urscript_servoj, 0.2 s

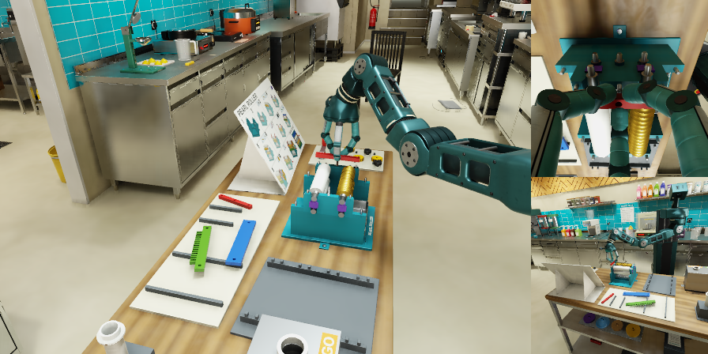R joints 81 70 54 19 -91 163, 219 -601 170, 5 9 -99, -56 83 5, 12, tips 0 -13 150, 11 6 150, -16 9 152. Torso joints 574. Base. Camera 554 308 603, -13 -88 -47, -99 16 -3
servoj([1.4158, 1.2263, 0.9382, 0.3287, -1.5834, 2.8378])
rq_move(233)
set_thumb([0.000, -0.013, 0.150])
set_index([0.011, 0.006, 0.150])
set_middle([-0.016, 0.009, 0.152])
set_torso([0.574])
set_base([0.000, 0.000, 0.0000])

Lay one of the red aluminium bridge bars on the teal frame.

servoj([1.4153, 1.2151, 0.9408, 0.3281, -1.5752, 2.8347])
rq_move(255)
set_thumb([0.000, -0.008, 0.148])
set_index([0.004, 0.003, 0.147])
set_middle([-0.004, 0.002, 0.146])
set_base([0.000, 0.000, -0.0004])
